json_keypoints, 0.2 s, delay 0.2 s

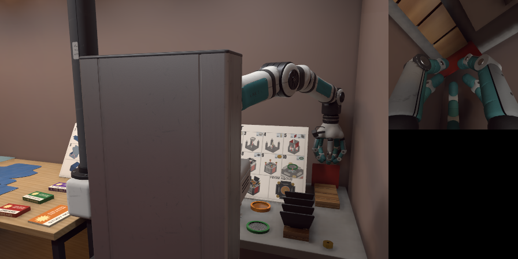R 736 -319 930, 0 0 -100, 100 1 0, 34, tips 0 -25 147, 24 -8 147, 15 20 146, -15 21 146, -24 -8 147. Base. Camera -557 -240 1262, 92 36 -17, 36 -93 -1
{"arm": {"points": [736.2, -318.4, 1049.6, 709.0, -318.8, 929.6, 763.2, -318.3, 929.6], "thumb": [0.0, -25.3, 147.0], "index": [24.3, -8.2, 146.8], "middle": [14.5, 20.0, 146.4], "ring": [-14.7, 20.5, 146.4], "little": [-24.3, -7.8, 146.9]}, "base": [0.0, 0.0, 0.000]}

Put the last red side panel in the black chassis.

{"arm": {"points": [736.6, -318.8, 1044.6, 709.6, -319.3, 924.6, 763.5, -318.8, 924.6], "index": [24.3, -8.3, 146.7], "middle": [15.4, 20.7, 147.2], "ring": [-14.7, 19.7, 146.3], "little": [-24.4, -7.8, 146.8]}}
